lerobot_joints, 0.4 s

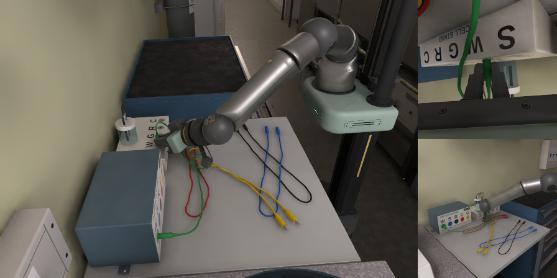R joints -56 66 -27 61 -47 56 -70, 696 338 68, 71 -53 -46, 60 80 0, 10. Torso joints 533. Camera 589 1092 587, -4 -82 -57, -100 7 -3
{"j1.pos": -55.8, "j2.pos": 66.0, "j3.pos": -27.4, "j4.pos": 61.3, "j5.pos": -47.2, "j6.pos": 55.6, "j7.pos": -69.5, "grip.pos": 9, "t1.pos": 533.3}

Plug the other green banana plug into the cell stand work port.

{"j1.pos": -56.0, "j2.pos": 65.8, "j3.pos": -27.6, "j4.pos": 61.6, "j5.pos": -47.4, "j6.pos": 55.5, "j7.pos": -69.3, "grip.pos": 23, "t1.pos": 533.9}
